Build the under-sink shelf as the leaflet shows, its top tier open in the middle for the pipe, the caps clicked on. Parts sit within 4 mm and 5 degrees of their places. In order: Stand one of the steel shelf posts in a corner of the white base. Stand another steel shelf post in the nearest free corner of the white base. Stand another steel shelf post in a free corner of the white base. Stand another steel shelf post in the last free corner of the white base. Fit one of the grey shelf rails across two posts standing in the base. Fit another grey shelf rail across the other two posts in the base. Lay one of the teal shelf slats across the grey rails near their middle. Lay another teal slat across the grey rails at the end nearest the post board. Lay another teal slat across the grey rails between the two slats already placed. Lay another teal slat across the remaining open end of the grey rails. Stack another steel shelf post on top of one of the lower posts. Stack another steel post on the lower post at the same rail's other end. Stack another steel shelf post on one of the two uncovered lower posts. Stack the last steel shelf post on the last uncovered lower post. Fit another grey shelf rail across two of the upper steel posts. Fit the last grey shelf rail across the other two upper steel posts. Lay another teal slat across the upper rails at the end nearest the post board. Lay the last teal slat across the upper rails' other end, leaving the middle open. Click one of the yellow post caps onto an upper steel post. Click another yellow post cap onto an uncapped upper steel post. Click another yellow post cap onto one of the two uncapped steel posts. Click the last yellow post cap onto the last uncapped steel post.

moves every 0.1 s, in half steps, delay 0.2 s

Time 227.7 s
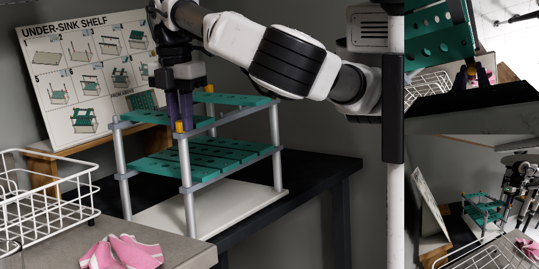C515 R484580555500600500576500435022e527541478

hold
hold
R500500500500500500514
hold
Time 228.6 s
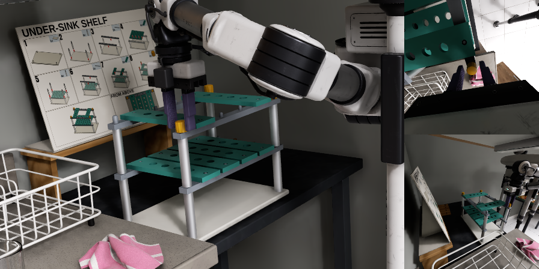C515 R484580555500600500576500435036e527540478

R500486500
R500466502
R500450522500506502500
R503444550498516502500
R506458580494524503500e446470560
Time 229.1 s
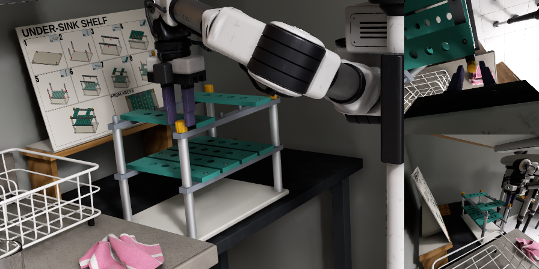C515 R484576555500600500576500435036e527539478

R506482600494530505500e427490572
R508498610495534507500e422500581
R508504612497536506500
R508506612497536506500
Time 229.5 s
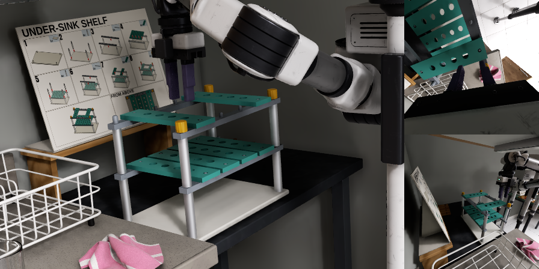C515 R485568570497600497565500424036e517534490

R508506614497534508500
R508506614499534508500
R508506612499534508500
R508506612499534508500
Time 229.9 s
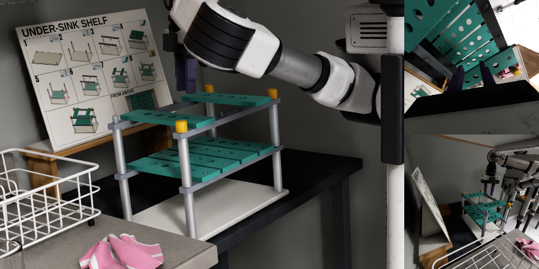C515 R486569594491600496543500410036e504532509

R508504614499536508500
R508504614501536508500
R508506614501534508500
R508506614501534508500
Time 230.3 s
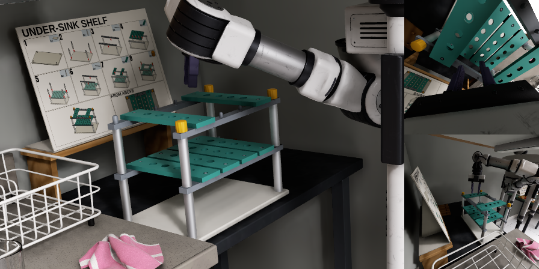C515 R488570618485599497518500402036e496530531

R506506616501536508500
R506506616501536508500
R506506614503534508500
R508506614503534508500
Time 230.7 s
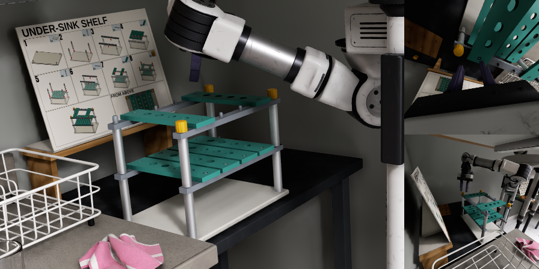C515 R490571643479598501493500400036e494531553

R508506616505534508500
R508506616505536510500
R506506616505536510500
R506506616505534508500
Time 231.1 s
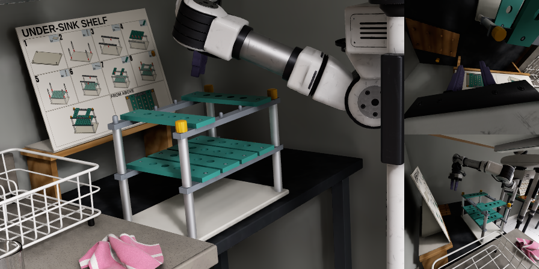C515 R492572667476597508468500405036e497533574

R508506616505534508500
R507504602505530506500
R504504580505524506500
R501502548504514504500
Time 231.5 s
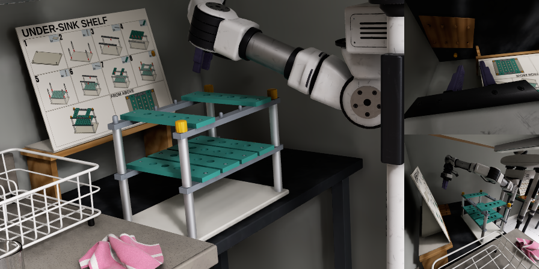C515 R494573692474595517445500417036e505537594

hold
R496500502502502500500
hold
hold
